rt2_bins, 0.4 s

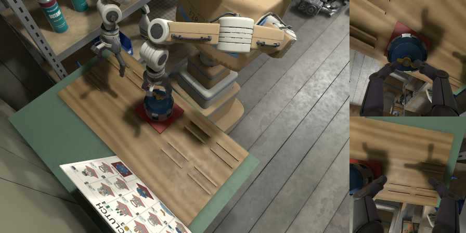R 499 -110 183, 25 6 -97, 22 -98 0, 93, tips 0 -55 146, 0 55 147. L 429 94 155, 0 0 -100, 60 -80 0, 27, tips 0 22 147, 0 -22 147. Base. Camera 711 500 970, -30 -32 -90, -76 65 2

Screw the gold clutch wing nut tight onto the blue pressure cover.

0 128 128 128 128 128 128 66 128 128 128 128 128 128 128 128 128 129 129 12 201 128 128 127 128 128 128 128 128 128
